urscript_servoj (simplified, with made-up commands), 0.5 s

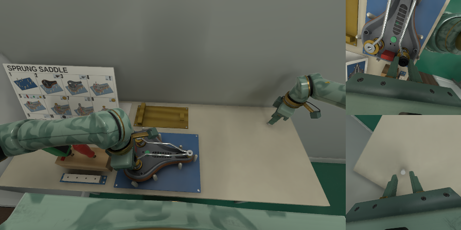R joints 75 48 -101 59 -107 71 -63, 517 -430 38, 0 2 -100, -82 58 1, 33. L joints 49 43 -75 137 98 -125 -132, 269 148 124, -1 -1 -100, -99 -14 1, 25. Torso joints 379. Base. Camera 123 5 616, 56 4 -83, 6 -100 0
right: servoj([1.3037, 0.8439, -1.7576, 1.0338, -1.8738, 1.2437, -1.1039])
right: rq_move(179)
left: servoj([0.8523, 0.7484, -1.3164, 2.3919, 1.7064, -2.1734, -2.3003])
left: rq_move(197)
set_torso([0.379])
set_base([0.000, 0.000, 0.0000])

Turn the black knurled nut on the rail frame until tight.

right: servoj([1.3029, 0.8427, -1.7574, 1.0319, -1.8733, 1.2434, -1.1047])
left: servoj([0.8160, 0.7426, -1.2769, 2.3947, 1.7212, -2.2157, -3.0077])
left: rq_move(162)
set_base([0.000, 0.000, 0.0001])
